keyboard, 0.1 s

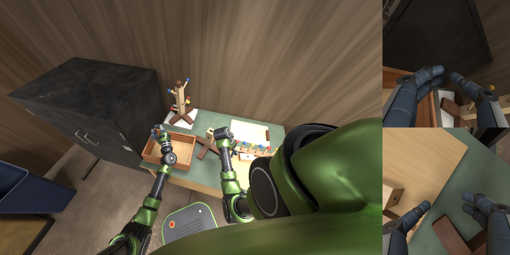R 238 803 346, 2 95 -32, -91 -11 -40, 53, tips 0 -36 146, 12 34 146, -12 35 146. L -233 663 483, -62 23 75, 41 -72 56, 10, tips 0 14 145, 12 -13 147, -12 -13 147. Camera 882, 0 80 60, 100 0 0

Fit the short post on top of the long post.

R> d4 r2 k1 q4 l2
